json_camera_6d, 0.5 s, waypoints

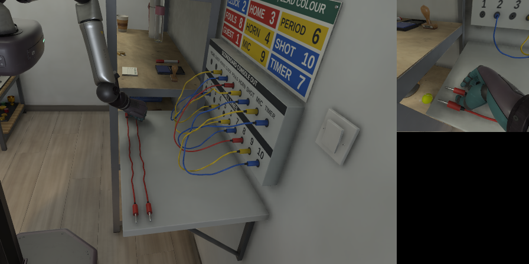R -270 -76 1223, -26 40 88, 96 -2 29, 13, tips 15 27 124, 15 67 125, 6 43 74, -10 40 66, -22 39 60. Base. Camera 607, 13 -85 -51
{"arm": {"position": [-0.270, -0.076, 1.223], "rotation": [-0.129, -0.918, 0.375, 0.957, -0.016, 0.288], "gripper": 0.013, "thumb": [0.015, 0.027, 0.124], "index": [0.015, 0.067, 0.125], "middle": [0.006, 0.043, 0.074], "ring": [-0.010, 0.040, 0.066], "little": [-0.022, 0.039, 0.060]}, "base": [0.000, 0.000, 0.000]}

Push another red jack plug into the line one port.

{"arm": {"position": [-0.271, -0.074, 1.225], "rotation": [-0.128, -0.917, 0.377, 0.957, -0.015, 0.289], "gripper": 0.006, "thumb": [0.015, 0.032, 0.124], "index": [0.015, 0.063, 0.125], "middle": [0.006, 0.043, 0.075], "ring": [-0.010, 0.041, 0.066], "little": [-0.021, 0.039, 0.059]}, "base": [0.000, 0.000, 0.000]}
